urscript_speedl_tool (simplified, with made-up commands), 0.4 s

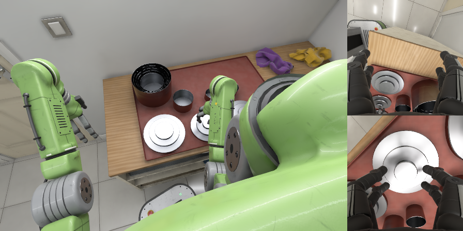R 177 706 375, 0 100 0, -93 0 36, 66, tips 18 -41 147, 18 41 147, -18 41 147, -18 -41 147. L -346 559 290, 0 100 0, -50 0 87, 126, tips 18 74 147, 18 -74 147, -18 -74 147, -18 74 147. Base. Head -30 60. Camera 778, 0 87 50, 100 0 0

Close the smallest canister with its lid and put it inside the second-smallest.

right: speedl(in_tool([0.000, 0.003, 0.002, 0.00, 0.00, 0.00]), a=5)
right: rq_move(121)
right: set_thumb([0.000, 0.000, 0.000])
right: set_index([0.000, 0.000, 0.000])
right: set_middle([0.000, 0.000, 0.000])
right: set_ring([0.000, 0.000, 0.000])
left: speedl(in_tool([0.000, 0.000, 0.000, 0.00, 0.00, 0.00]), a=5)
left: rq_move(0)
left: set_thumb([0.000, 0.000, 0.000])
left: set_index([0.000, 0.000, 0.000])
left: set_middle([0.000, 0.000, 0.000])
left: set_ring([0.000, 0.000, 0.000])
set_base([0.000, 0.000, 0.000])
set_head([0.00, 0.00])
